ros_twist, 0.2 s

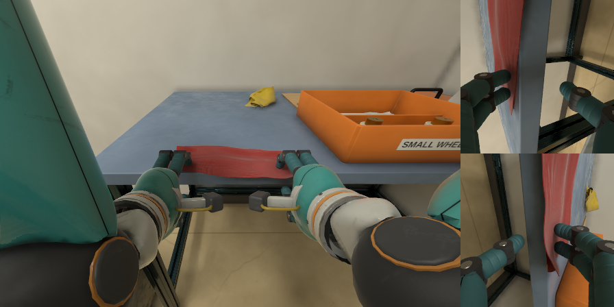R 441 -107 -11, 89 -1 -45, 45 1 89, 33, tips 0 -23 145, 12 27 147, -12 27 147. L 445 92 -20, 89 0 -46, -46 -1 -89, 56, tips 0 35 145, 12 -38 147, -12 -39 147. Base. Head 0 32. Camera 198 0 199, 85 0 -53, 0 -100 0

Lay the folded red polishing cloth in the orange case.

right_twist: {linear: {x: -0.006, y: 0.001, z: 0.015}, angular: {x: 0.00, y: 0.00, z: 0.00}}
right_gripper: {position: 0.023}
right_thumb: {thumb_x: 0.000, thumb_y: 0.016, thumb_z: 0.000}
right_index: {index_x: 0.000, index_y: -0.016, index_z: 0.001}
right_middle: {middle_x: 0.000, middle_y: -0.011, middle_z: 0.001}
left_twist: {linear: {x: -0.006, y: -0.002, z: 0.013}, angular: {x: 0.00, y: 0.00, z: 0.00}}
left_gripper: {position: 0.047}
left_thumb: {thumb_x: 0.000, thumb_y: -0.015, thumb_z: 0.000}
left_index: {index_x: 0.000, index_y: 0.013, index_z: 0.000}
left_middle: {middle_x: 0.000, middle_y: 0.012, middle_z: 0.000}
cmd_vel: {linear: {x: 0.000, y: 0.000}, angular: {z: 0.00}}
head: {pan: 0.00, tilt: 0.00}
